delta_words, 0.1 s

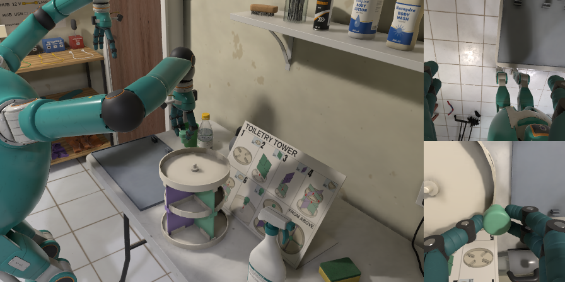R -71 542 1040, 2 100 2, -60 0 80, 23, tips 0 -19 144, 12 20 146, -12 21 147. L -406 407 1474, 0 100 0, 61 0 -79, 126, tips 0 75 145, 12 -74 147, -12 -74 147. Base. Camera 1571, 1 48 88, 100 -2 0

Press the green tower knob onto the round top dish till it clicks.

R right 17 up 2 near 49 tipaway 0 close 15t500532483i500474489m500472487 L right 0 tipaway 0
